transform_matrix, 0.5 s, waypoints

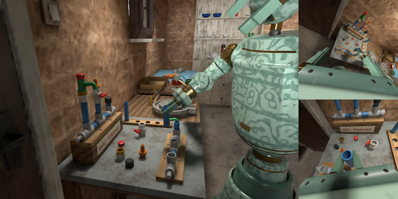R 495 -107 936, 78 -9 -62, -12 -99 0, 25. L 436 237 1285, 48 -48 -73, -32 -87 36, 110. Base. Camera 728 627 1242, -21 -93 -31, -98 22 -1
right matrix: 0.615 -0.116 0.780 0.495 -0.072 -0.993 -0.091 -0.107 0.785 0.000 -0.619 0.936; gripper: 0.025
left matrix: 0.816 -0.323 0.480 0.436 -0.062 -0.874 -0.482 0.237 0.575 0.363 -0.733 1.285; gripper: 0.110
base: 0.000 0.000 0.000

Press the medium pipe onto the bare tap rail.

right matrix: 0.575 -0.101 0.812 0.471 -0.060 -0.995 -0.081 -0.046 0.816 -0.003 -0.578 0.907; gripper: 0.015
left matrix: 0.815 -0.324 0.480 0.435 -0.062 -0.873 -0.483 0.237 0.576 0.364 -0.732 1.285
